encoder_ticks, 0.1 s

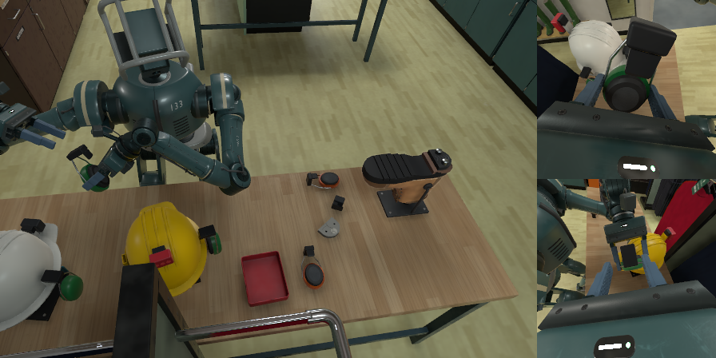R joints 59 73 -2 117 -44 86 -37, 309 -234 433, 25 84 -48, 93 -7 36, 51. L joints 75 1 -50 109 -112 81 -8, 359 -169 326, 16 -79 -59, -93 7 -35, 74. Torso joints 318. Base. Camera 1004 187 1087, -60 13 -79, 16 99 4
2718,2877,2030,3382,1545,3028,1628,51,2907,2059,1479,3294,776,2968,1959,74,318,0,0,2048

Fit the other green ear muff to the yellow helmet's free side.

2719,2872,2023,3390,1537,3019,1631,51,2907,2059,1480,3294,777,2968,1959,64,318,0,0,2048
